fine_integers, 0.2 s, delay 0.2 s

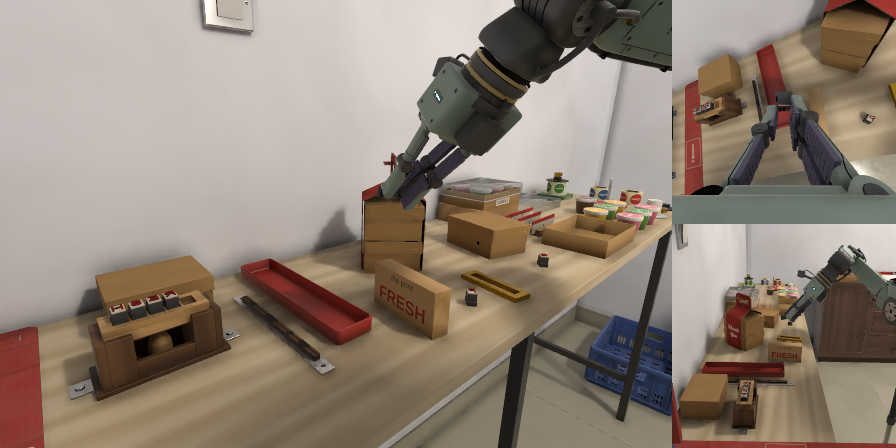R 640 77 206, 64 12 -76, -19 -93 -30, 15. Camera 303 416 291, 79 -55 -27, -58 -82 0
63987,7734,20550,-27169,4142,-9654,1477

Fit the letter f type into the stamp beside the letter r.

67137,16448,19672,-24458,10116,-5113,21
